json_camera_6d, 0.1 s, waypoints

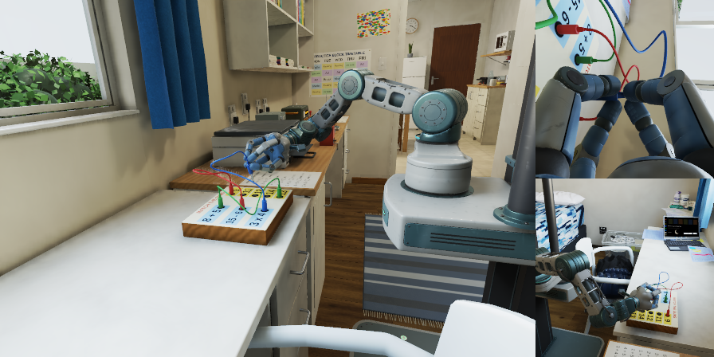R -53 -55 955, -71 41 -58, -62 -75 23, 13, tips 0 -19 157, 11 0 154, 0 13 154, -18 0 157. Base. Camera 1140, -5 -95 -30
{"arm": {"position": [-0.053, -0.055, 0.955], "rotation": [0.335, -0.523, -0.784, -0.621, -0.748, 0.234], "gripper": 0.013, "thumb": [0.000, -0.019, 0.157], "index": [0.011, 0.000, 0.154], "middle": [0.000, 0.013, 0.154], "ring": [-0.018, 0.000, 0.157]}, "base": [0.000, 0.000, 0.000]}

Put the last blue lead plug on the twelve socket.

{"arm": {"position": [-0.049, -0.016, 0.972], "rotation": [0.359, -0.509, -0.782, -0.601, -0.767, 0.224], "gripper": 0.000, "thumb": [0.000, -0.014, 0.155], "index": [0.011, 0.000, 0.154], "middle": [0.000, 0.013, 0.154], "ring": [-0.011, 0.000, 0.153]}, "base": [0.000, 0.000, 0.000]}
